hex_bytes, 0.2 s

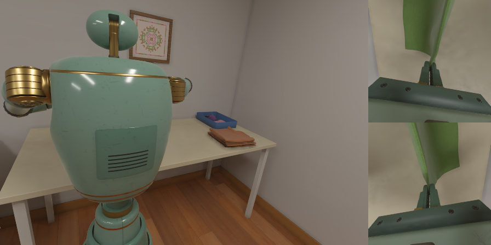R -292 419 1162, -16 95 26, -48 -31 82, 4. L -513 417 1038, -16 95 28, 47 32 -82, 4. Base. Camera 564, 3 31 95, 99 -11 0

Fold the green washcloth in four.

76C729744800800800FFF8A38C274E800800800FFF800800800
